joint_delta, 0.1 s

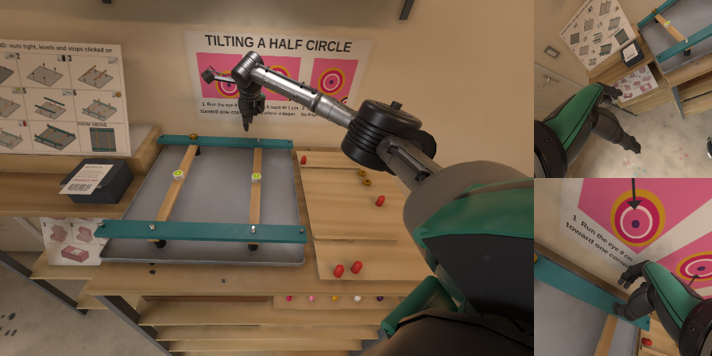R joints 82 39 -69 58 45 -73 55, 691 -365 132, 0 0 -100, 82 -57 0, 37, tips 15 21 124, 24 73 125, 6 72 125, -10 40 66, -21 39 60. L joints 57 105 -44 130 98 -54 9, 397 322 219, 0 -1 -100, -93 37 0, 96, tips 15 12 123, 21 -106 124, 4 -106 125, -13 -107 122, -28 -104 102. Torso joints 280. Base. Head -33 38. Camera 109 -48 491, 61 -43 -67, -54 -84 5

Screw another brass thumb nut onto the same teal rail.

R501496499496499499500500t500500500i500500500m500500500r500500499l500499500 L499499498495502502495500 B482472500
